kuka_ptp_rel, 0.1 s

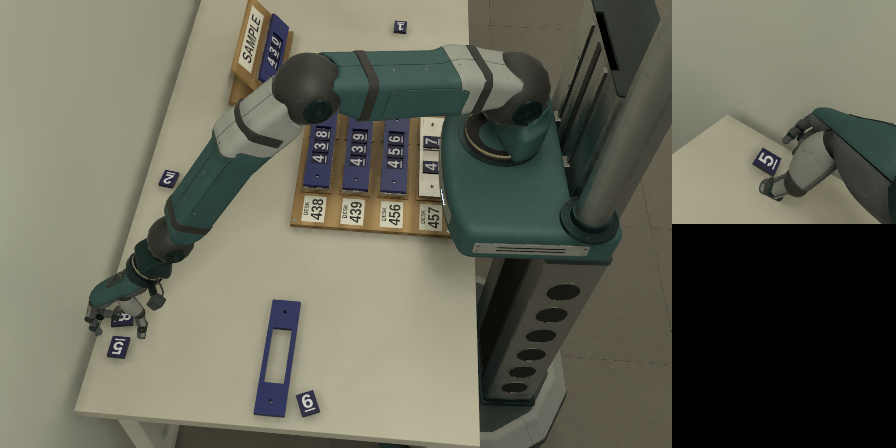R joints -19 68 76 -4 28, 714 258 827, 1 30 -95, 100 -5 0, 42, tips 15 8 124, 15 86 125, 6 43 74. Torso joints 709. Base. Camera 310 838 1989, 2 -58 -81, -100 -3 0

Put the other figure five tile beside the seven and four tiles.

PTP_REL {A1 -0.09, A2 0.26, A3 -0.38, A4 0.12, A5 0.06}
GRIP(41.9)
